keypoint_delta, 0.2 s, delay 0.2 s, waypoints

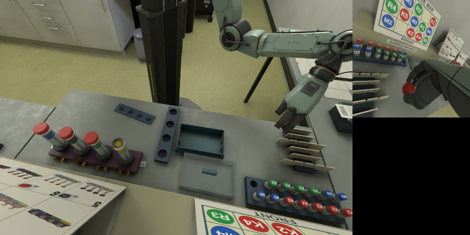R 402 473 320, 0 100 0, -74 0 -68, 31, tips 19 29 148, 32 80 150, 8 79 149, -13 50 69. Base. Camera 622, 1 82 57, 100 -2 0

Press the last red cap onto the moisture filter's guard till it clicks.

R466464479488500491510500509t505545481i496477492m499479491r500501498 B500500501
